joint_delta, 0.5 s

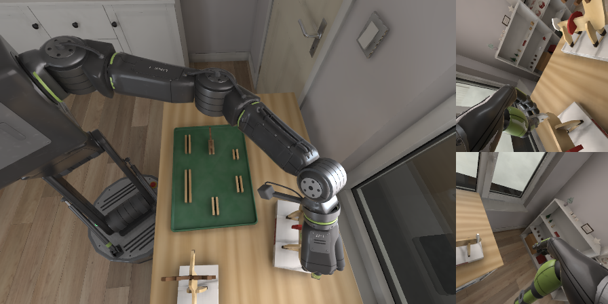R joints 88 28 -63 91 -124 95 -127, 578 -115 320, 0 0 -100, 100 0 0, 96, tips 15 -12 123, 21 106 124, 4 106 125, -13 107 122, -28 104 102. L joints 81 45 -73 50 97 -56 -60, 678 387 185, 27 20 -94, -63 78 -1, 2, tips 15 -38 124, 24 -54 126, 6 -54 125, -10 -42 56, -22 -42 51. Torso joints 452. Base. Camera 560 214 720, -35 33 -88, 65 76 3

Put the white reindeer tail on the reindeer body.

L477497505496500518490498t501490496i499506498m500505498r500501501l501500500 B500500500
